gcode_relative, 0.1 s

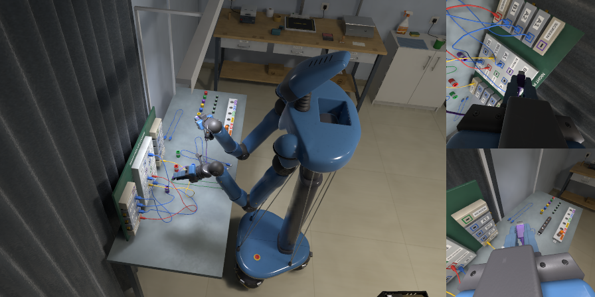R 560 -154 442, 53 -72 -45, -72 -66 20, 17. L 597 234 371, 90 0 -44, 41 35 84, 17. Base. Camera 276 1291 1686, 6 -70 -71, -99 -14 5

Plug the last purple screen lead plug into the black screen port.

T1 G91 G1 X7.2 Y23.9 Z-7.2 A0.5 B0.8 C3.9 S0.0
T2 G91 G1 X5.8 Y26.6 Z7.9 A4.4 B-0.6 C1.7 S0.4
